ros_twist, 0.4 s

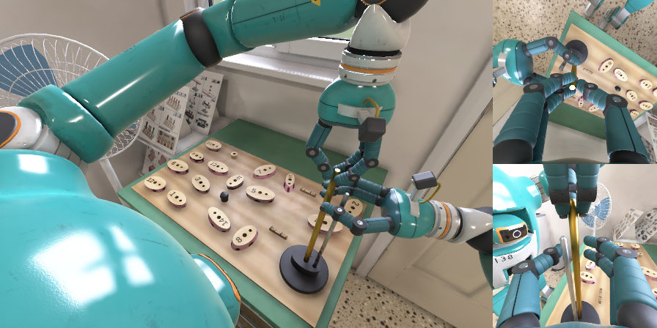R 409 -36 271, -47 88 0, 88 47 -1, 26, tips 0 -22 146, 12 21 147, -12 21 146. L 407 -29 333, 0 -1 -100, -54 84 -1, 0, tips 0 9 145, 12 -7 146, -12 -5 146. Base. Camera 118 -119 564, 55 55 -63, 71 -71 -1

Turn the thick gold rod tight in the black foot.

right_twist: {linear: {x: 0.000, y: 0.000, z: 0.000}, angular: {x: 0.00, y: 0.00, z: 0.00}}
right_gripper: {position: 0.026}
right_thumb: {thumb_x: 0.000, thumb_y: 0.000, thumb_z: 0.000}
right_index: {index_x: 0.000, index_y: 0.000, index_z: 0.000}
right_middle: {middle_x: 0.000, middle_y: 0.000, middle_z: 0.000}
left_twist: {linear: {x: 0.000, y: 0.001, z: 0.000}, angular: {x: 0.00, y: 0.00, z: 1.38}}
left_gripper: {position: 0.016}
left_thumb: {thumb_x: 0.000, thumb_y: 0.036, thumb_z: 0.009}
left_index: {index_x: 0.000, index_y: -0.030, index_z: 0.007}
left_middle: {middle_x: 0.000, middle_y: -0.030, middle_z: 0.006}
cmd_vel: {linear: {x: 0.000, y: 0.000}, angular: {z: 0.000}}
